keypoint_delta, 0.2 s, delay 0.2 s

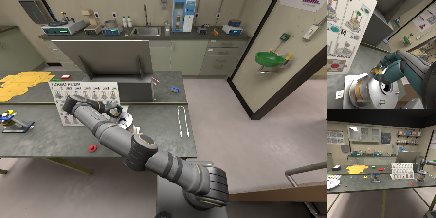R -266 492 374, 4 100 4, 67 -5 74, 18, tips 11 24 104, 19 55 105, 5 54 104. Base. Head 0 50. Camera 688, 0 77 64, 100 0 0

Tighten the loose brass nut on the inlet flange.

R501499501508500510491501491t500499500i500501500m500501500 B500500500
